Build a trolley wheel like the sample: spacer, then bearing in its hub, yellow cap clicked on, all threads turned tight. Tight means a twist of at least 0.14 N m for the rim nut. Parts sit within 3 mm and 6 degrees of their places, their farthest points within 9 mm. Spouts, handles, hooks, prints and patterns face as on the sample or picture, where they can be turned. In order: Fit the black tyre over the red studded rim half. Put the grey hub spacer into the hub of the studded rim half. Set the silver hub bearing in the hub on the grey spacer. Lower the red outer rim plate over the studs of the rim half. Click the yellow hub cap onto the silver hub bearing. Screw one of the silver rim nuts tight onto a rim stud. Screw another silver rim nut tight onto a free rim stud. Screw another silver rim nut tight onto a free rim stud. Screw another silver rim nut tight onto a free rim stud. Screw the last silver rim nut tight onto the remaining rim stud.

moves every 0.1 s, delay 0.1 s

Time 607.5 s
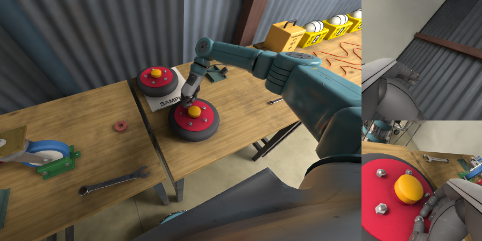C554 R509624363500600500426500433002t517535606i518560608m507543574e568562331 L362480272466497594591526533096t515512623i521394624m504394625e378525178 E475554

R502500501500555500500t503520487i504481487m500500497
R502500501500551500500t503521487i504480487m500500497
R501500501500545501500t502517490i503483490
R501500501500530501500t501507497i501493497m500500499
R500500501500512501500t500499500i499500500m500500502
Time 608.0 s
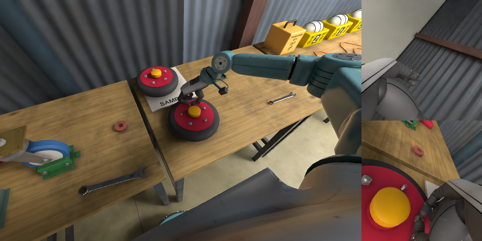C554 R510623363501600500401501514001t517535607i520560608m507543570e590558324 L362479272466497594591526533096t515512623i521394624m504394625e378525178 E475554

R500501501500488500500i498502500
R500501501500469500500t500498500
R499501499500456500500t500498500
R498500498500449501500
R498499498500444501500
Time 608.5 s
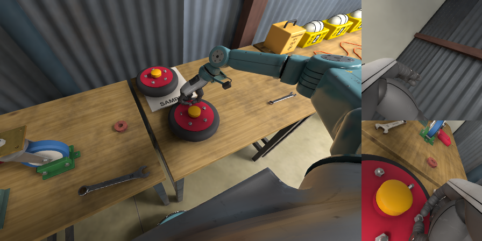C554 R510624363501600500404501473004t518533606i518562608m507543572e586560326 L362479272466497594591526533096t515512623i521394624m504394625e378525178 E475554

R499499499500443500500
R499499499500451500500t500503500i501496500m500500503
R499499500500471500500t501505498i501496498m500500502
R500500500500497499500t500501500i500499500m499500502
R501501501501526499500t500503498i500496498
